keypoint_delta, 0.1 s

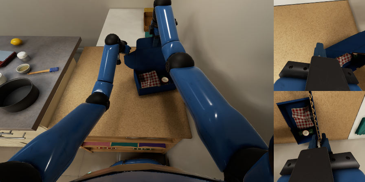R 110 438 682, -3 99 17, -21 -17 96, 17. L -65 521 691, 25 76 60, 92 0 -39, 0. Base. Head -3 54. Camera 752, 0 81 58, 100 0 0

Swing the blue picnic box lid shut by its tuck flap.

R500500500499499505501501495 L500500500 B500500500
